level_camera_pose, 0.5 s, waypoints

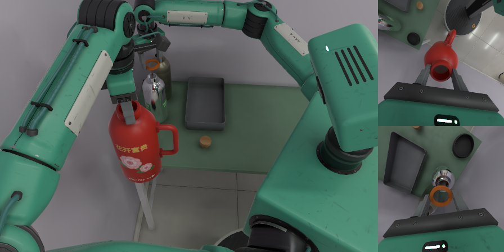R -145 669 872, 0 100 0, -83 0 -56, 57. L -137 457 434, 0 100 0, 24 0 -97, 53. Base. Camera 957, -1 77 64, 100 1 0
R464667468500600500417500444057 L466614359500600500524500403053 B500500500

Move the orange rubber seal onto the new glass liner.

R463667464500600500417500444053 L466614359500600500524500403040
